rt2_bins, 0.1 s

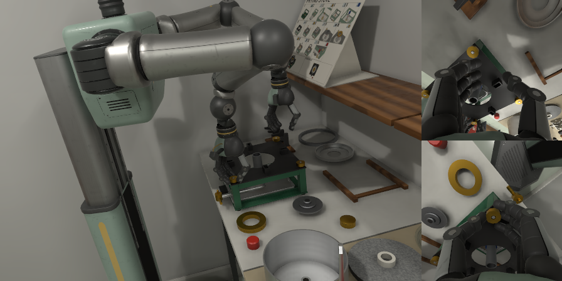R 302 -18 923, -1 -1 -100, -89 46 0, 22, tips 0 -18 144, 23 12 145, 0 22 147, -23 11 144. L 502 203 982, 1 0 -100, 85 -53 0, 37, tips 0 28 145, 23 -26 147, 0 -26 146, -23 -26 146. Base. Camera 339 -950 1448, -9 92 -38, 99 2 -17

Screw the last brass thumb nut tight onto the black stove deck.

0 128 127 128 128 127 85 241 128 128 128 128 128 128 128 128 128 128 128 128 128 128 128 128 128 128 180 128 128 128 128 128 128 128 128 128 128 128 128 128 128 128
